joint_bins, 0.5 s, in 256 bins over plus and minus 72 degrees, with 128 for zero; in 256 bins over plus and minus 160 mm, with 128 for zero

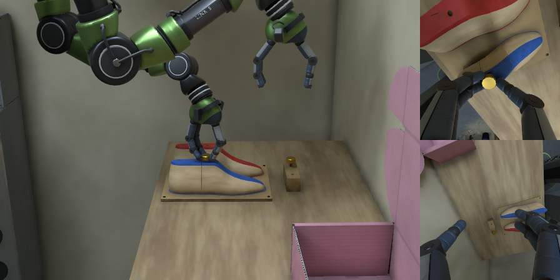R joints 7 9 113 -18 -86 -156, 543 -311 347, 0 0 -100, -81 58 0, 85, tips 0 -52 146, 12 51 147, -12 51 146. L joints -38 5 78 17 -46 153, 439 -92 112, 0 -1 -100, 54 -84 1, 20, tips 0 19 146, 12 -18 147, -12 -19 147. Torso joints 842. Base. Camera -95 -1433 669, 35 87 -34, 92 -38 -2

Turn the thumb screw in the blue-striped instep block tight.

128 128 128 128 128 128 172 128 128 128 128 128 128 128 128 128 136 137 117 164 95 52 6 128 115 122 128 139 124 128 139 124 128 128 128 128
